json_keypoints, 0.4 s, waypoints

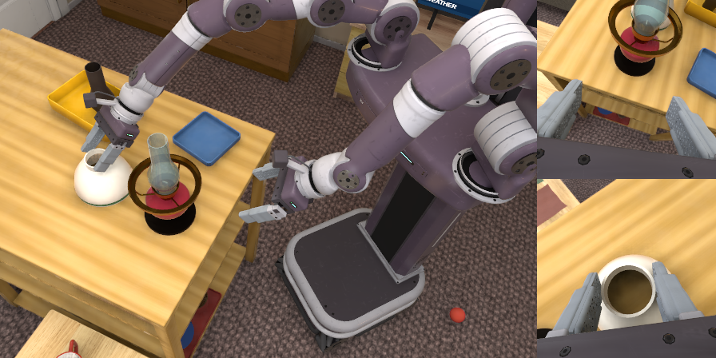R 718 -296 887, 70 13 -71, 18 -98 0, 56. L 462 5 993, 56 -48 -67, -64 -76 0, 94. Base. Camera 718 433 1752, -32 -48 -81, -89 45 8
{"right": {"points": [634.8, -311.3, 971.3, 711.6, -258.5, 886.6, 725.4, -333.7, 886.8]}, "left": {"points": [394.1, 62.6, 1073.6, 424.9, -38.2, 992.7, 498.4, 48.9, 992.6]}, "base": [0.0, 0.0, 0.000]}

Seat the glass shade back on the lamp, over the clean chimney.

{"right": {"points": [635.8, -312.4, 1000.5, 713.4, -264.3, 915.8, 725.3, -329.7, 915.7]}, "left": {"points": [394.3, 62.5, 1073.3, 425.3, -38.2, 992.5, 498.7, 48.9, 992.4]}, "base": [0.1, 0.0, 0.001]}
